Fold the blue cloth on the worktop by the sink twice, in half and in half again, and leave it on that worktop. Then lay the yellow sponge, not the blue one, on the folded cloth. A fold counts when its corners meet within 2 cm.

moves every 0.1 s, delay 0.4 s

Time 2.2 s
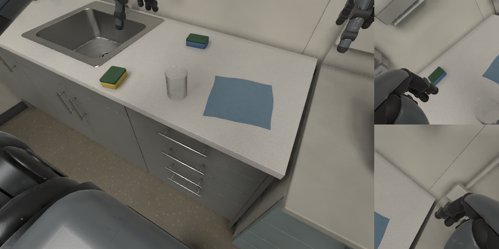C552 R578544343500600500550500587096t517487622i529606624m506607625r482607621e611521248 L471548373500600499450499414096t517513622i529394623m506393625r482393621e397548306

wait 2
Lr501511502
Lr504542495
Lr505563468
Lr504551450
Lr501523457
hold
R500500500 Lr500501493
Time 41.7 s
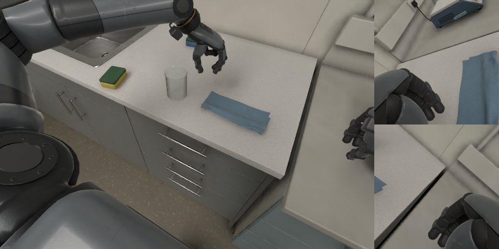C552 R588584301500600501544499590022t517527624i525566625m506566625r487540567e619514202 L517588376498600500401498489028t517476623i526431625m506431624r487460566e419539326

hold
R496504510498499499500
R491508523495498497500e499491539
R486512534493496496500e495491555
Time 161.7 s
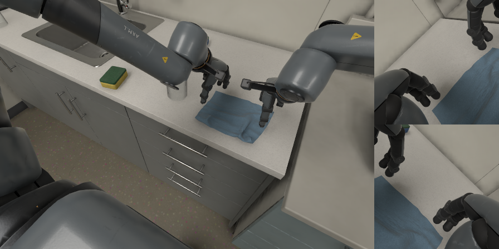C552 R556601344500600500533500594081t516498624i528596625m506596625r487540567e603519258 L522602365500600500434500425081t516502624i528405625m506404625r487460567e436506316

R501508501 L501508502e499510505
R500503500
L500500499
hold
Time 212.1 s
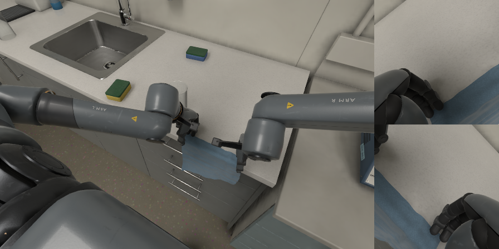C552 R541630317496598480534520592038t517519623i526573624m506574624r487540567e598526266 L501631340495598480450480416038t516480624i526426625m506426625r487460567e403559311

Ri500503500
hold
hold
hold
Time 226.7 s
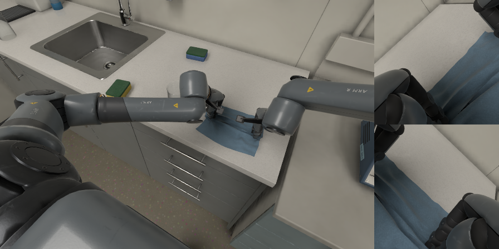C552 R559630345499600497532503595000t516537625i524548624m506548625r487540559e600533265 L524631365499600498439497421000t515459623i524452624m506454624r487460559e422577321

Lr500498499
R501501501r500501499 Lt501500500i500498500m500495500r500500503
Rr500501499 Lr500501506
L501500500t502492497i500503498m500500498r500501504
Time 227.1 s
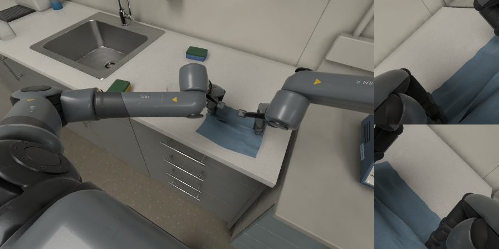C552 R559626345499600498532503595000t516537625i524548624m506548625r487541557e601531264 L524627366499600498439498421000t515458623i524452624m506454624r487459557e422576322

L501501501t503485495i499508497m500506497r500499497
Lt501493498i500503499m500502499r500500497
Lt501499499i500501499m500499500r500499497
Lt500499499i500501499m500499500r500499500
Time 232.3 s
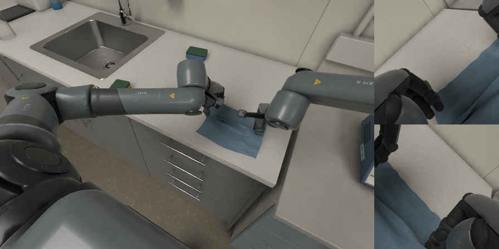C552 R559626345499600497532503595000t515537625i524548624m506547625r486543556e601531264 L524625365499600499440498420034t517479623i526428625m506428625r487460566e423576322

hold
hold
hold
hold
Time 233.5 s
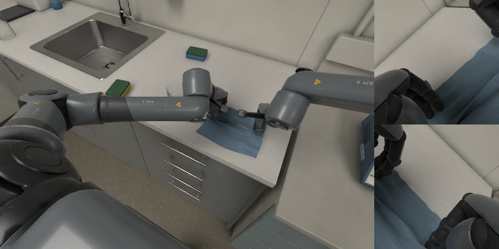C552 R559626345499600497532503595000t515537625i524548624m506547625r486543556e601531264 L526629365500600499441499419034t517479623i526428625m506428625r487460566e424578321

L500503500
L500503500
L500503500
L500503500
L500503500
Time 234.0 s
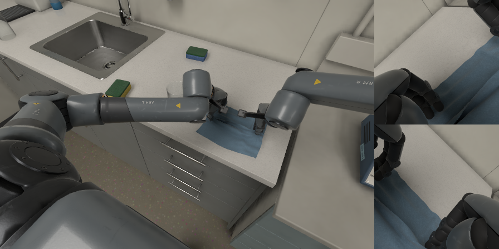C552 R559626345499600497532503595000t515537625i524548624m506547625r486543556e601531264 L526630365500600499441499419034t517479623i526428625m506428625r487460566e424579321

hold
hold
hold
L500501499
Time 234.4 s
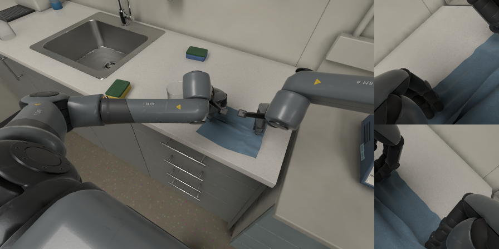C552 R559626345499600497532503595000t515537625i524548624m506547625r486543556e601531264 L526631365500600499441499419034t517479623i526428625m506428625r487460566e424579321

L500502499
L500503500
L499503500
L499503500
Lm500499500
hold
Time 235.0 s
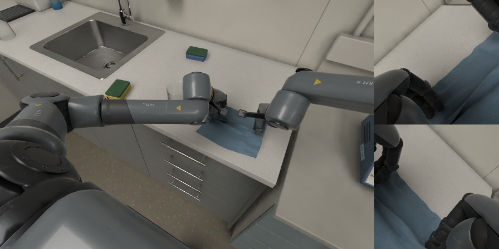C552 R559626345499600497532503595000t515537625i524548624m506547625r486543556e601531264 L526632365500600499441499419034t517479623i526428625m506428625r487460566e424580320

hold
Lt500507500i501493500m500493500
Lt500513500i501486500m500486500
Lt500515500i501485500m500486500
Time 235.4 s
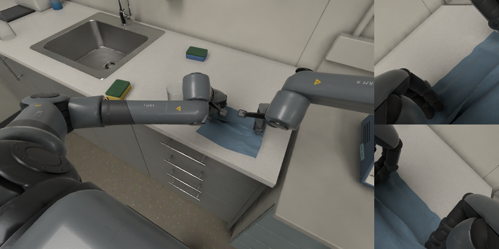C552 R559626345499600497532503595000t515537625i524548624m506547625r486543556e601531264 L526632365500600500441500420034t517479623i526428625m506428624r487460566e424580321

L500504499t500512500i501488500m500489500
Lt500508500
Lt500504500
Lt500493500i500502500m500501500
Lt501481499i499508500m500507500r500500498
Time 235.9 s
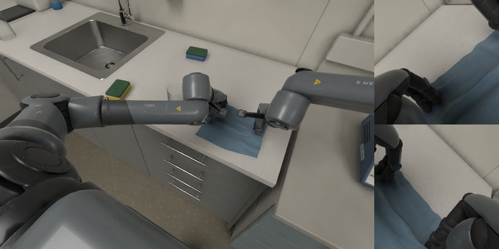C552 R559626345499600497532503595000t515537625i524548624m506547625r486543556e601531264 L526633365500600500441500419061t517492623i527413625m506414624r487460566e424580321

Lt501471497i499513500m500512499r500500497
Lt502470495i499513499m500513498
L499504501t501483497i499511499m500510499r500500497
Li499509499m500507500r500500497
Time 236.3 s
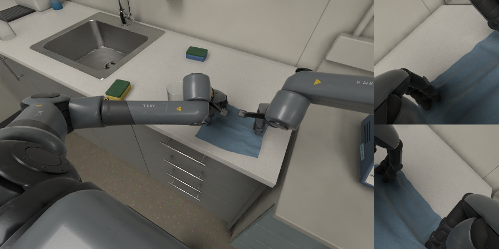C552 R559626345499600498532503595000t515537625i524548624m506547625r486543556e601531264 L526633365500600500441500419059t516490623i527414625m506414624r487460566e424580321

Lt500497500i499508499m500506500r500500497
L499503499t500499501i500505500r500500497
Lt500502501m500502500
Lt499504502m500500501r500499497
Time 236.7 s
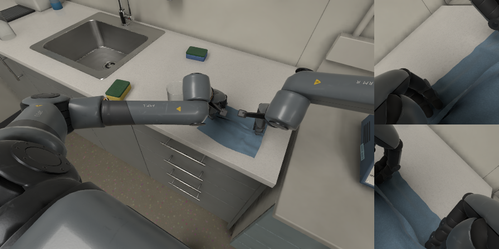C552 R559626345499600497532503595000t515537625i524548624m506547625r486543556e601531264 L526633365500600500441500419019t518463620i526427624m506428623r487460562e424580320

Lt499505502i500500501r500499498
Lt499505502i500499501r500498500
Lm500500501r500499502
Lr500500503
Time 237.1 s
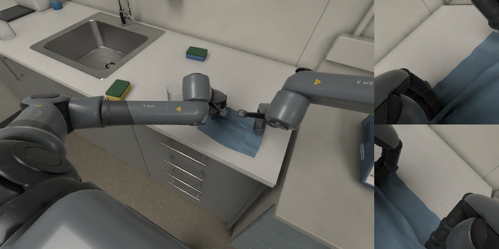C552 R559626345499600497532503595000t515537625i524548624m506547625r486543556e601531264 L526633365500600500441500419016t518464621i526432623m506432623r487460559e424580320

Lr500501503
Lt500503501r500501503
hold
Lr500500502
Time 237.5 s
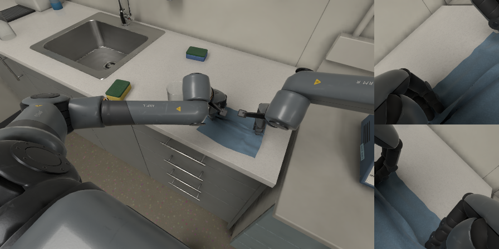C552 R559626345499600497532503595000t515537625i524548624m506547625r486543556e601531264 L526633365500600500441500419019t517467622i525432624m506432624r487458560e424580320

Lr500500502
Lr500500502
Li501491501m500492501
Li501489502
Li501489501m500491501
Li501489500m500491500
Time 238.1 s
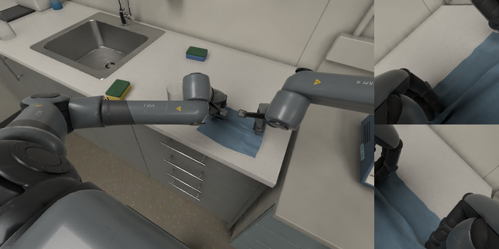C552 R559626345499600497532503595000t515537625i524548624m506547625r486543556e601531264 L526633365500600500441500419019t517467623i525432624m506432624r487459564e424580321

Lt500501500i501491500m500492500
Li501491499m500491500
Lm500492500
hold
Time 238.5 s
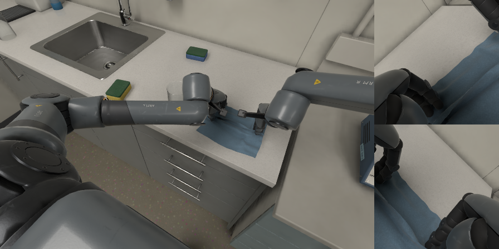C552 R559626345499600498532503595000t515537625i524548624m506547625r486543556e601531264 L526632365500600500441500420031t517469623i526421625m506422625r487459564e424580321

hold
hold
hold
Li500497500m500489500
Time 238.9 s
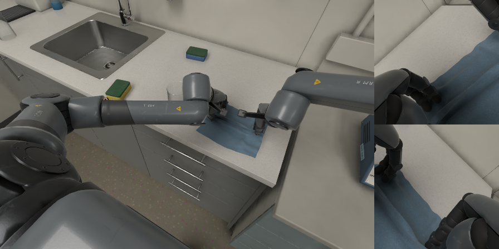C552 R559626345499600498532503595000t515537625i524548624m506547625r486543556e601531264 L526632365500600500441500419041t517470623i527412624m506413624r487459564e424580321

Li500496500m500488500
Lm500488499
Li500497500m500489499
Li500497500m500491499
hold
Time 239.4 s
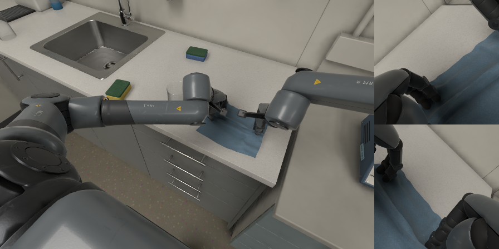C552 R559626345499600498532503595000t515537625i524548624m506547625r486543556e601531264 L526632365500600500441500419047t517470623i528409624m506404625r487459564e424580321

Li500498500m500495500
Li500498500
Li500498500m500497500
Li500498500m500498500
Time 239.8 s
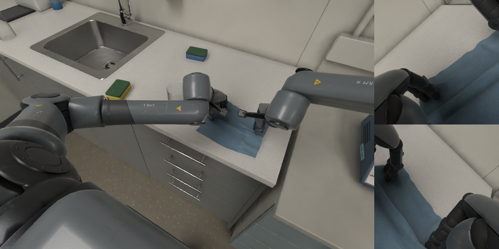C552 R559626345499600498532503595000t515537625i524548624m506547625r486543556e601531264 L526632365500600499441499420054t517470623i528406624m506393623r487459564e424580321

Li500498500
Li500498500
Li500498500
Li500498500
L499503500i500498500
L499502500i500498500
L500502500i500497499
Li500497499
hold
Li500499500
hold
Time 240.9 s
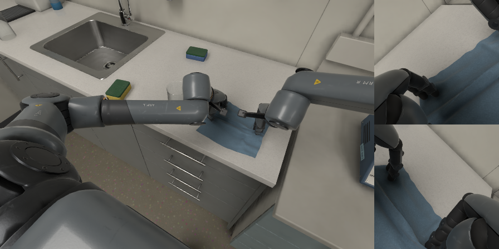C552 R559626345499600497532503595000t515537625i524548624m506547625r486543556e601531264 L526632365500600499441499419060t517470623i529399624m506388624r487459564e424580321

Lt499507501i500501501
Lt498512502
Lt497517502i500499500
Lt497518501i500497499
Lt497516500i500496499
Lt498513500
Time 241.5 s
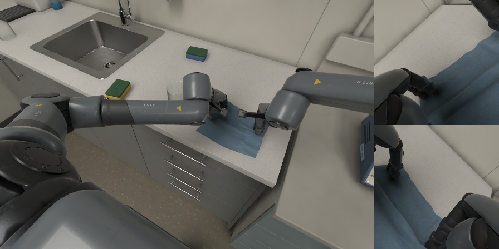C552 R559626345499600497532503595000t515537625i524548624m506547625r486543556e601531264 L526632365500600500441500419064t517473624i529397624m506388624r487459564e424580321

Lt500501500i500497499
Lt502489499
Lt503481499
Lt503481499
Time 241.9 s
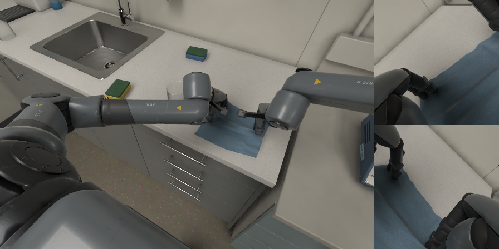C552 R559626345499600497532503595000t515537625i524548624m506547625r486543556e601531264 L526632365500600499441499419081t514488625i529393623m506388624r487459564e424580321

Lt503485499
Lt502490500
L500503501t501493500
L500501501t501497500
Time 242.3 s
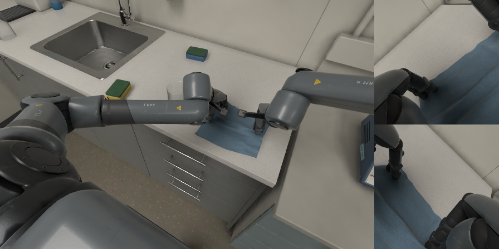C552 R559626345499600498532503595000t515537625i524548624m506547625r486543556e601531264 L526632365500600499441499419069t516476624i529391622m506388624r487459564e424580321

L500492501t500504500
L501483501t499510500
L500486500t498513499
R499499499 Lt498513499
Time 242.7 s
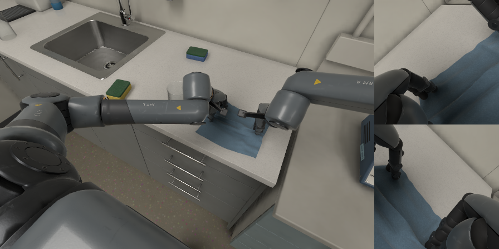C552 R559626345499600498532503595000t515537625i524548624m506547625r486543556e601531264 L526632365499600499441499420065t516472625i529391622m506388624r487459564e424579321

L500499499t498511499
Lt498508499
Lt499505499
L500500500t503502500i500504502m500506501r500501502
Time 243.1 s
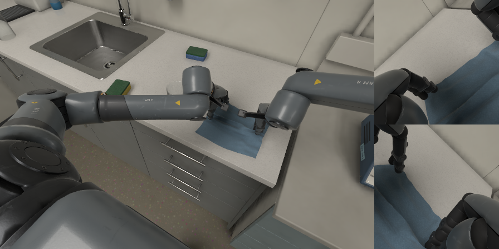C552 R559626345499600497532503595000t515537625i524548624m506547625r486543556e601531264 L526627365500600499441499419078t515484624i529391622m506388624r487459564e423578321

L500497499t503495500i499509502m500511501
L499493499t503488500i499513502m500515501r500500502
L498489500500499500500t501484500i499513501m500512500
L498487500t500482500i499512500m500512500
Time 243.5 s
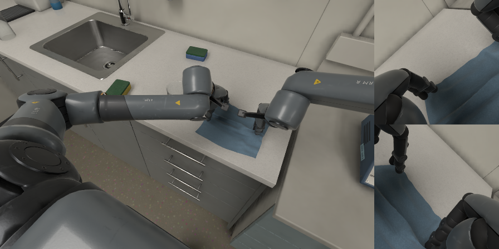C552 R559626345499600497532503595000t515537625i524548624m506547625r486543556e601531264 L526627365500600499441499419084t514492624i529392623m506389624r487460565e423578321

L498489499500499500500t500490500i499511500m500512500
L498492500t500493500i499511500m500512500
L499495500i499512500m500512500
Lt500499500i499512500m500512500
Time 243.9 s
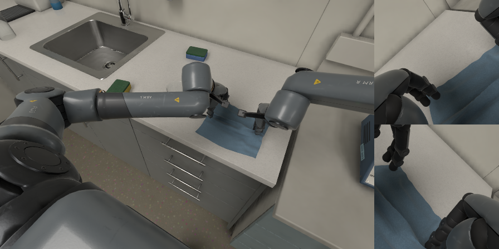C552 R559626345499600497532503595000t515537625i524548624m506547625r486543556e601531264 L526623365500600499441499419052t517476624i528409625m506406625r487460567e423576322

Lt500499500i499512500m500512500
Lt500499500i499512500m500512500
Lm500512500
Lt501494498i500502499m500502499r500500499
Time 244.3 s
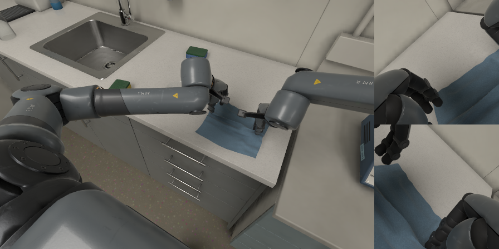C552 R559626345499600497532503595000t515537625i524548624m506547625r486543556e601531264 L525621365500600499442499419030t517470624i526424625m506422625r487460567e422575322

Lt500500499i500501500m500500499r500500499
Lt500499500i500502500m500502500
Lt500493498i499507499m500507499r500500499
Lt502482494i499510497m500511497r500500497
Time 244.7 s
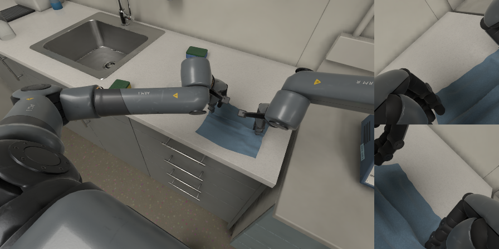C552 R559626345499600497532503595000t515537625i524548624m506547625r486543556e601531264 L525621365500600499442499419016t517468624i525435625m506435625r487460567e422575322

Lt500503500i500501500m500501500r500500501
hold
Lt499512504m500496502
hold
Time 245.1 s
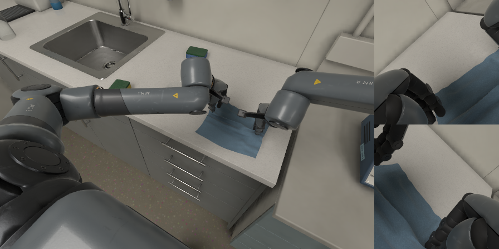C552 R559626345499600497532503595000t515537625i524548624m506547625r486543556e601531264 L525621365500600499442499419002t518460621i525441623m506440623r487460565e422575322

Lt500503501i500497501m500498501
L502507502t500507500i501492500m500492500
L505518505501501500500t500507500m500493500
L505517505
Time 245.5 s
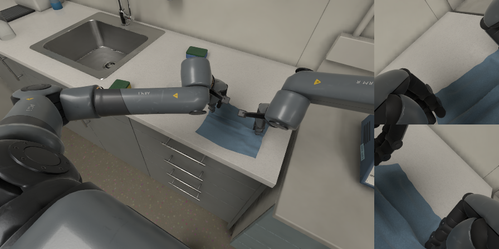C552 R559626345499600497532503595000t515537625i524548624m506547625r486543556e601531264 L525621365500600499442499419014t517469624i525438624m506438624r487460567e422575322

hold
hold
hold
hold
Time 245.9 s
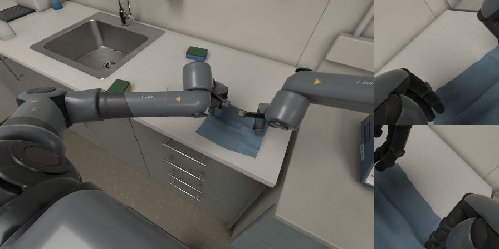C552 R559626345499600497532503595000t515537625i524548624m506547625r486543556e601531264 L527626366500600500441500419028t517475624i526431624m506431625r487460567e424578322

L500500500
hold
hold
hold
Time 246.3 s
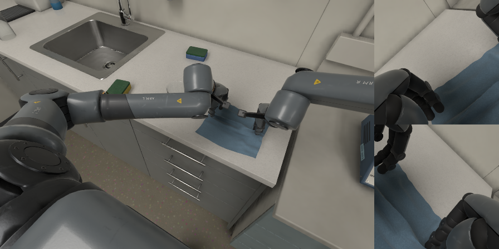C552 R559626345499600497532503595000t515537625i524548624m506547625r486543556e601531264 L527626366500600500441500419029t517476624i526430624m506431625r487460567e424578322

L500506500
L500514500499501500500
L500514500
L500507500
L500503500
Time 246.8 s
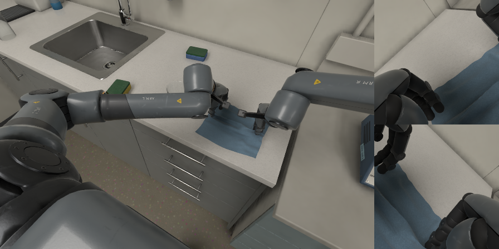C552 R559626345499600497532503595000t515537625i524548624m506547625r486543556e601531264 L527626367500600500441500419029t517476624i526430624m506431625r487460567e425578321

L500502500
L500502499
L500502500
L500502500
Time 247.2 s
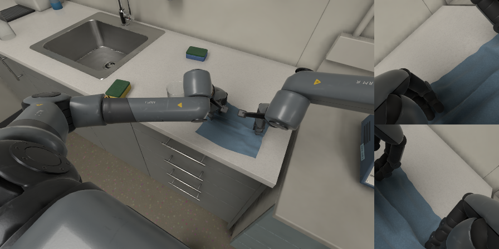C552 R559626345499600497532503595000t515537625i524548624m506547625r486543556e601531264 L527631366500600499441499420029t517476624i526430624m506431625r487460567e425580321

hold
hold
hold
L500501500
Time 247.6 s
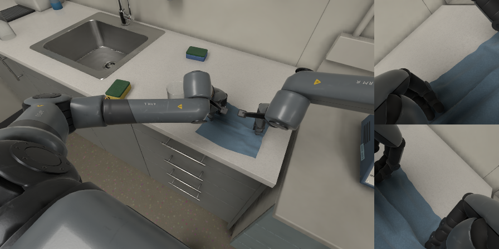C552 R559626345499600497532503595000t515537625i524548624m506547625r486543556e601531264 L527632366500600499441499420029t517476624i526430624m506431625r487460567e425580321

L500502500
hold
L500503500
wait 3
L500503500499500501500
hold
hold
Lt500500499
Lm500499500
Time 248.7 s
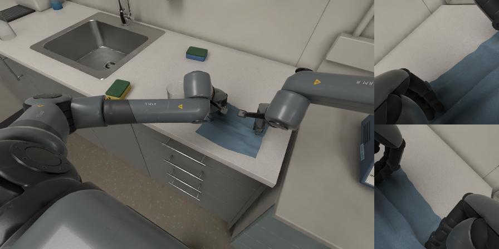C552 R559626345499600497532503595000t515537625i524548624m506547625r486543556e601531264 L527632367499600499441499420028t517476624i526430624m506431625r487460567e425580321

Li500500501
L500502500499500501500
Li500499500
Lt500495500i500502500m500503500r500500498
Lt501494499i501492500m500492500
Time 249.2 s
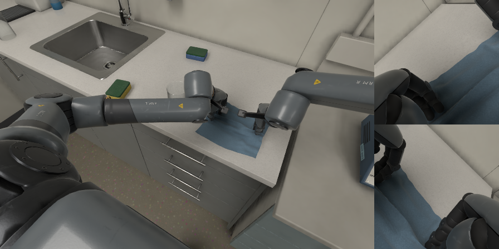C552 R559626345499600497532503595000t515537625i524548624m506547625r486543556e601531264 L527632367499600499441499420029t517476623i526431624m506431624r487460567e425580321

Li501491501r500500498
hold
Lt500499500i501490500m500491500
Li501491500m500492500
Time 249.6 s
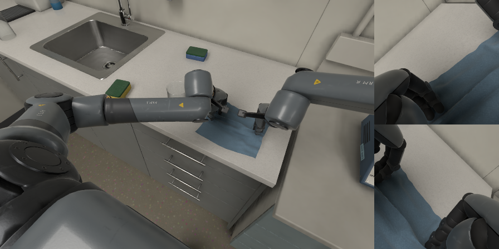C552 R559626345499600497532503595000t515537625i524548624m506547625r486543556e601531264 L527632367499600498441498420025t517473623i526431625m506430624r487460565e426580321

Li501492499
Li500495500
L499503500
hold
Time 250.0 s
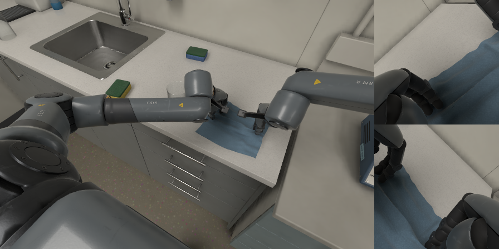C552 R559626345499600498532503595000t515537625i524548624m506547625r486543556e601531264 L527632367499600498441498420034t517470622i527420625m506418624r487460565e426580321

hold
hold
hold
L500504500500500500500
